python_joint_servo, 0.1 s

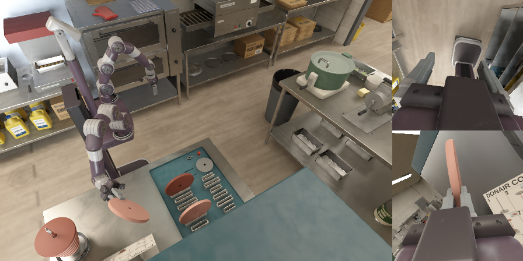R joints 122 29 33 94 -49 -90 54, -64 -712 388, 33 -90 28, -71 -43 -56, 16. L joints 0 17 10 117 0 36 0, 396 186 229, 0 0 -100, 0 -100 0, 94. Torso joints 752. Base. Camera 35 -1292 1398, 30 60 -75, 89 -45 0
right.servo_j([2.123, 0.498, 0.574, 1.643, -0.851, -1.575, 0.951])
right.gripper.move(0.016)
left.servo_j([-0.003, 0.299, 0.179, 2.041, 0.001, 0.624, 0.003])
left.gripper.move(0.094)
torso.move(0.752)
base.move(0.000, 0.000, 0.000)

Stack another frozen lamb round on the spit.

right.servo_j([2.135, 0.498, 0.590, 1.666, -0.720, -1.619, 1.002])
right.gripper.move(0.000)
left.servo_j([-0.002, 0.299, 0.179, 2.041, 0.001, 0.624, 0.001])
